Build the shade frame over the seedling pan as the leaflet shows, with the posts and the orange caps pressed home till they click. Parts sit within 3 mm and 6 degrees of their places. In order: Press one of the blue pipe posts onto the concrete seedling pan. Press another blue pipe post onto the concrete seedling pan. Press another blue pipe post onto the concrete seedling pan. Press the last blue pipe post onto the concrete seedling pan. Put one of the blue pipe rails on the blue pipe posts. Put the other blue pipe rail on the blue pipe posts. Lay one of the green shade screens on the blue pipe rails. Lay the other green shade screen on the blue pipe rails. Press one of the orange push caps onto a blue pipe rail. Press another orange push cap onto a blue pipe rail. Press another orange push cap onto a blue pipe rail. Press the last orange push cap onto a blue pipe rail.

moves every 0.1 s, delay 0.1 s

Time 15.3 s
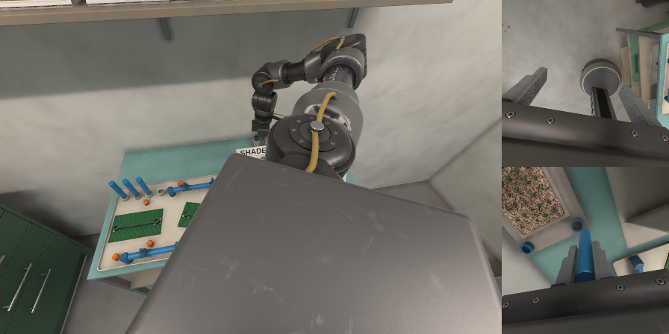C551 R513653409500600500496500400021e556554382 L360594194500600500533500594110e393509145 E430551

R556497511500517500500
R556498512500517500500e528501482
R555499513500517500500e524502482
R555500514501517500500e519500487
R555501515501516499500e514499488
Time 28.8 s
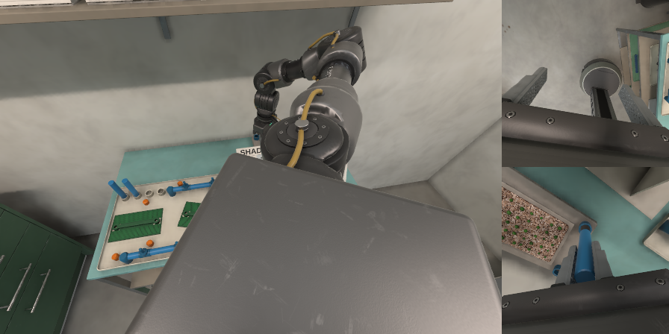C551 R513654412500600500444500417021e554551383 L360593194500600500533500594110e394508145 E430551

R499508500
R499515501
R499516501
R499513501
R500512500
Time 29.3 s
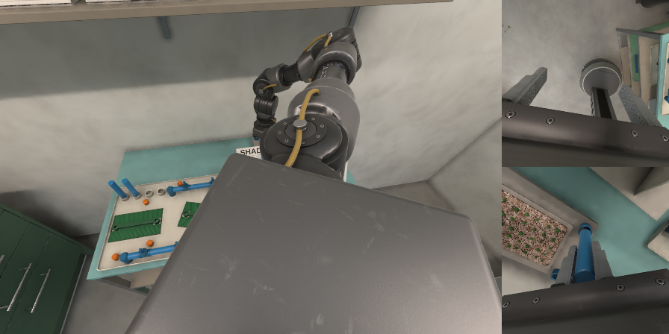C551 R512660412500600500444500417021e552552384 L360593194500600500533500594110e394508145 E430551

R500511500
R500513499
R500515500
R500515500
R500512500
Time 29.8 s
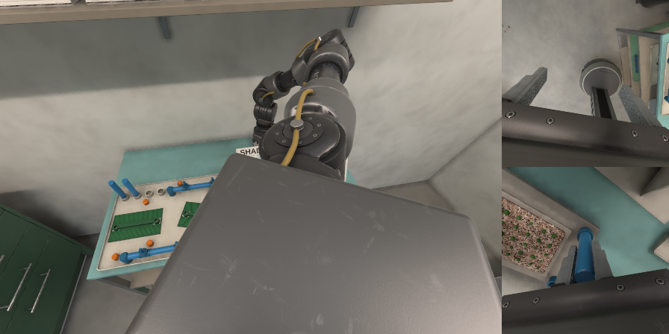C551 R512667413500600500444500417021e548554386 L360593194500600500533500594110e394508145 E430551

hold
hold
R500504500
R500498500
R500497500
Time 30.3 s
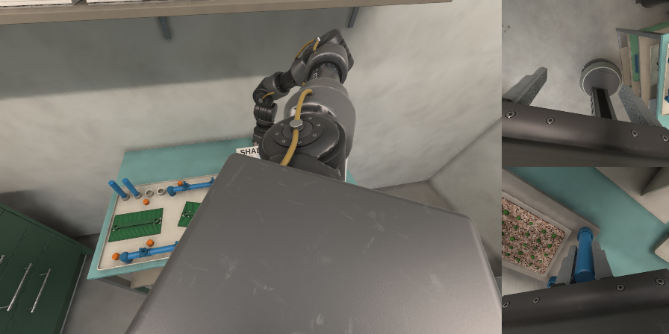C551 R512667413500600500444500417021e547554386 L360593194500600500533500594110e394508145 E430551

hold
hold
hold
R500497499500500500517
hold
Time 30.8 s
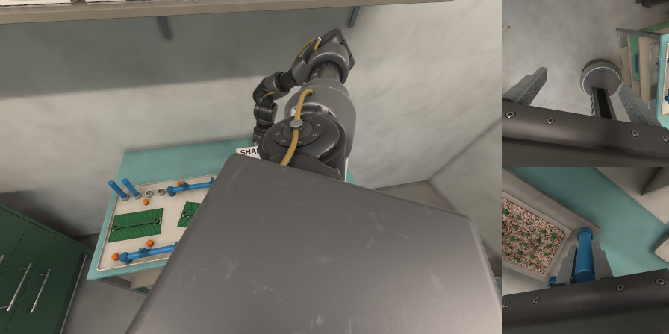C551 R512667412500600500444500417021e548554385 L360593194500600500533500594110e394508144 E430551

hold
hold
R500498500
R500488501
R500476501
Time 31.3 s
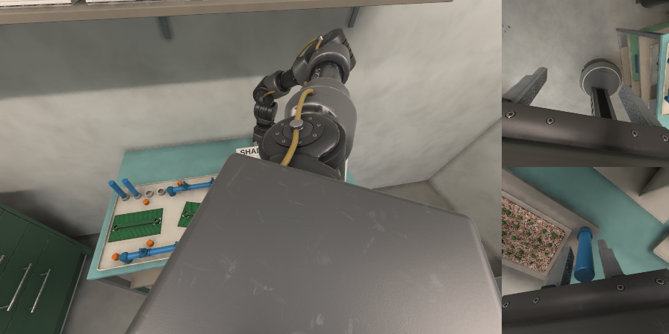C551 R512665412500600500444500417038e548553385 L360593194500600500533500594110e394508145 E430551

R498464499499502500500
R495458498499503500500
R487463498499506499500
R477476498498509498500
R464491497497513497500
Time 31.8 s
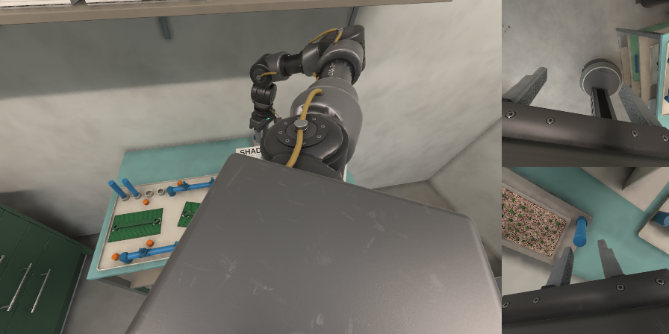C551 R508647412500600499439499421038e554550383 L360593194500600500533500594110e393508145 E430551

R456503494497516496500
R453510490497518496500e454507514
R454513486497518497500e454505512
R454512482496518498500e455505508
R455509478496518498500
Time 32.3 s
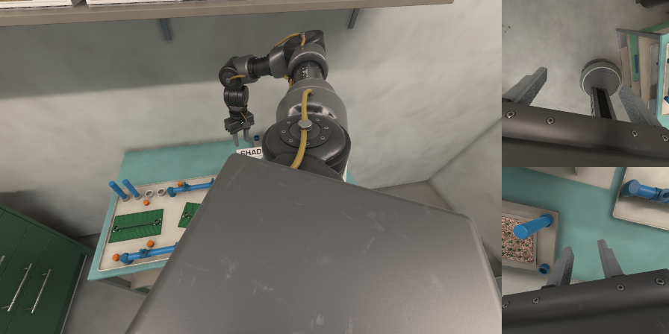C551 R486651406505600493418500443038e534554389 L360594194500600500533500594110e394508144 E430551

R457506475496519498500
R458504473496518498500
R458501472496518499500
R458498471496518499500
R457495470496518499500
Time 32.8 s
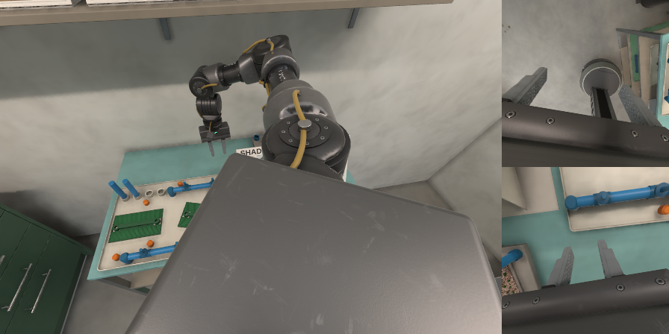C551 R463653392504599483403500475038e514558390 L360594194500600500533500594110e394509144 E430551

R458494471496518499500
R456493472495519500500e472501496
R456493474495519501500
R455492476496518501500
R454492478496518501500
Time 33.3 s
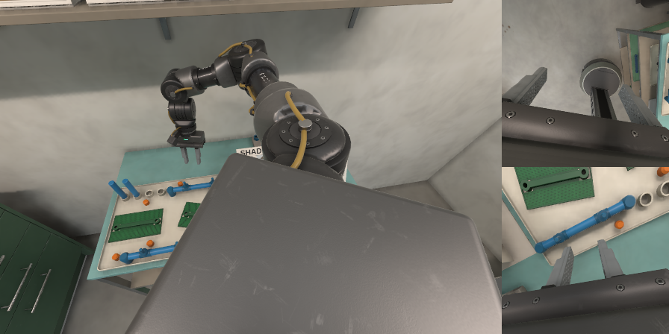C551 R439649377498597475400500509038e498559388 L360594194500600500533500594110e394508145 E430551

R452492480495518501500
R452493482495518501500
R450493484496518502500
R450494486497518502500
R450495488496518502500
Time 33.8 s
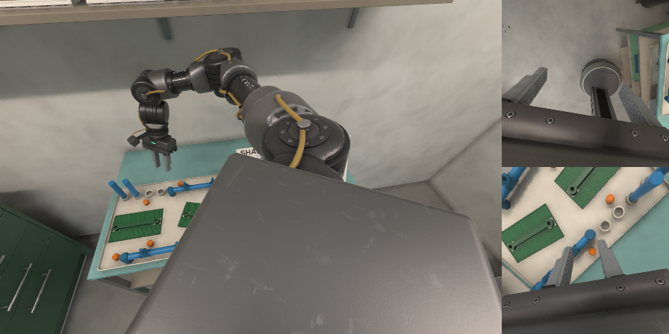C551 R413645367486594470409500541038e483562383 L360594194500600500533500594110e394508145 E430551

R450496489496518503500
R449498490497519503500
R448500491497518503500
R450506492498516503500
R456512494499513503500
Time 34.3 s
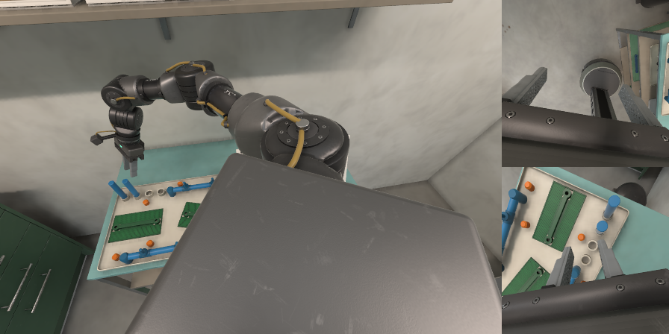C551 R386644361472591470428501569038e465566373 L360594194500600500533500594110e394508145 E430551

R469517496499507502500
R484518499500503501500
R494512501
R499504501
hold
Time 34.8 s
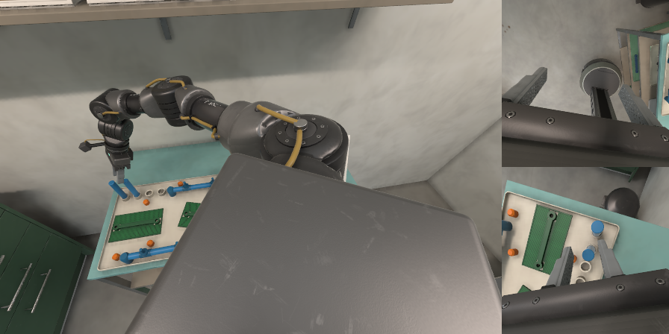C551 R374652360468591472435500576038e454570363 L360594194500600500533500594110e394508145 E430551

hold
R500510500
R499520500
R500528499
R500531500
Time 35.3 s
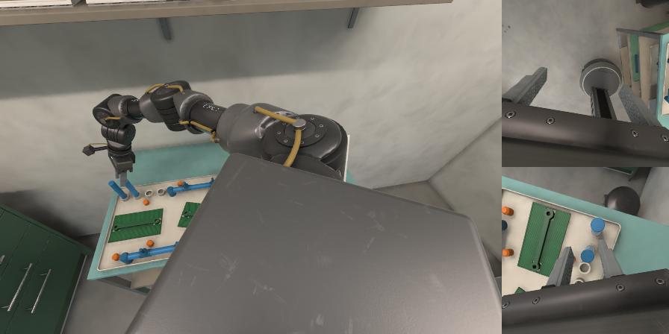C551 R374657360468590472435500576038e452573361 L360594194500600500533500594110e394508145 E430551

R501530500
R500523500
R500518500e492509486
R499514500e493507487
R500508500
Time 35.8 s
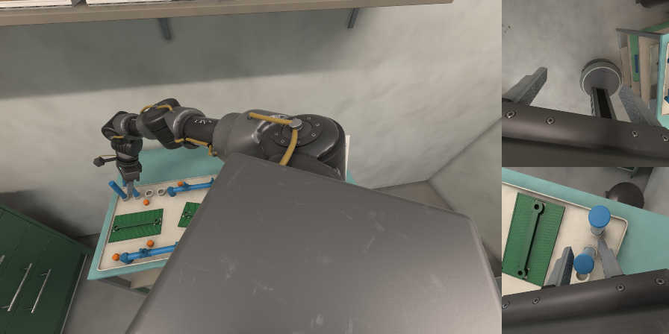C551 R374671360468591472435500576038e448581352 L360594194500600500533500594110e394509145 E430551

R500503500
hold
R500500500500500500462
hold
hold
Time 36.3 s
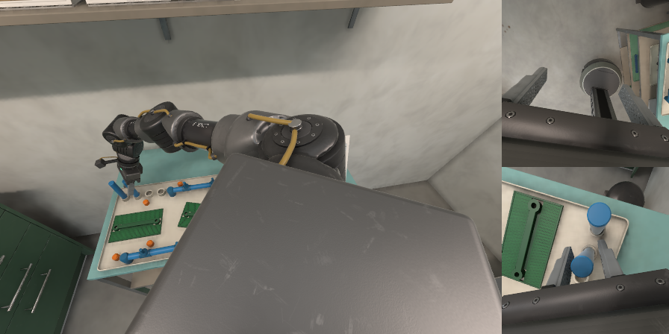C551 R374672360468591472435500576038e446582350 L360594194500600500533500594110e394509145 E430551

hold
hold
hold
hold
hold
R501498500
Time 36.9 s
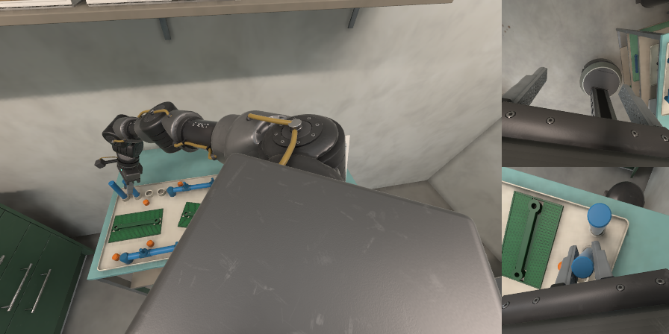C551 R374672360468591472435500576021e446582350 L360594194500600500533500594110e394509145 E430551

R501488500
R502477501
R510472505500501500500
R521473511500503500500
R534476518499507500500
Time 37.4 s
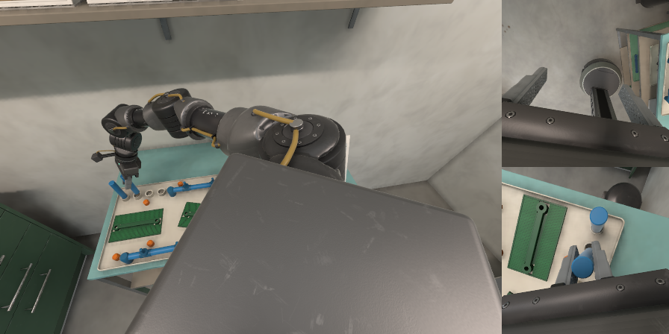C551 R377663361467591474436499577021e453577359 L360594194500600500533500594110e394509145 E430551

R544481522499512500500
R549485525499516500500
R550488525499518500500
R550491525499519500500
R549493525500519500500
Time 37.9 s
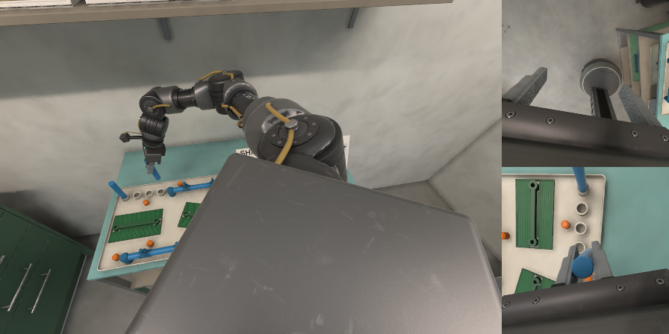C551 R400654374461591483459500591021e483575380 L360594194500600500533500594110e393509144 E430551

R550493527500519500500
R550494527499519500500
R551495527499519500500e550484508
R551495527500519500500e549482505
R551496526500519500500e545479503
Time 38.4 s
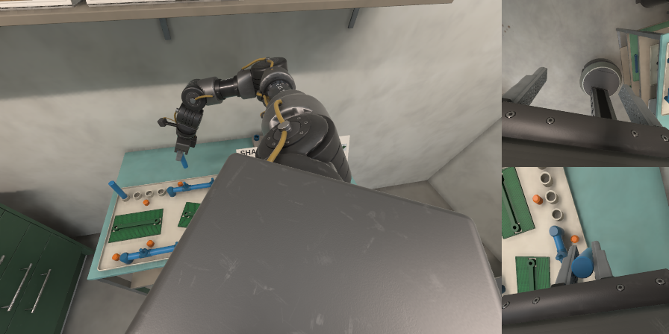C551 R427651389458590497493500600021e513570388 L360594194500600500533500594110e394509145 E430551

R550496526500519500500e543479500
R551495526500519500500
R552495527500519500500
R551496527500518500500
R552496527500519500500
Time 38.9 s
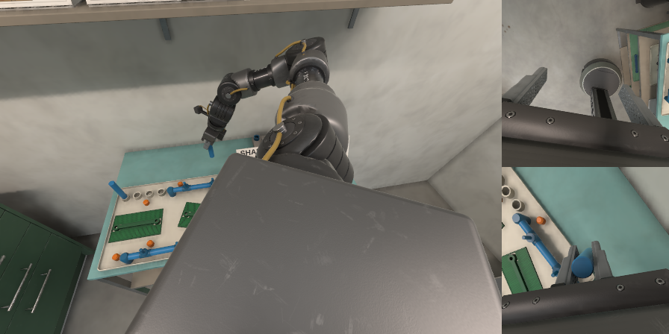C551 R455648403459590512529500596021e536558388 L360594194500600500533500594110e394509145 E430551

R552496527500519500500
R551496527500519500500
R551496527500519500500
R552496526500519500500
R553496526500519499500
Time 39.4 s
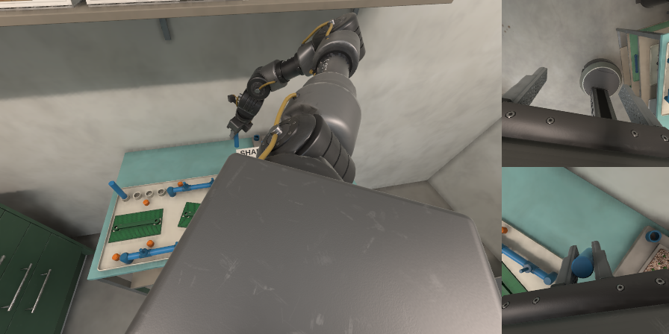C551 R482646418466590526561500580021e551546384 L360594194500600500533500594110e394509145 E430551

R552496527500519500500e517487491
R553497527500520500500
R552497526500519500500
R553497526500519499500
R553497526500519499500
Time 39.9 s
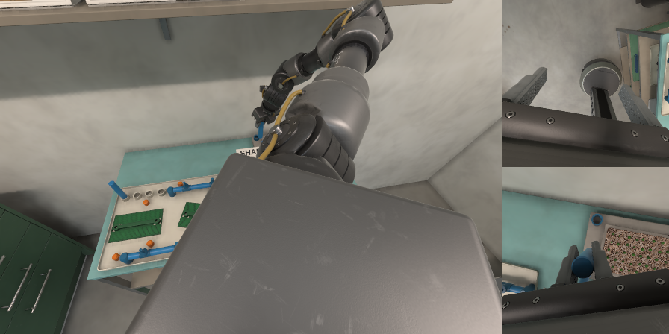C551 R510645433477591535585500553021e560538379 L360594194500600500533500594110e393509145 E430551

R553498525500519500500
R552499525501519500500
R553500526501520500500
R553501525500520500500
R553503525500519500500
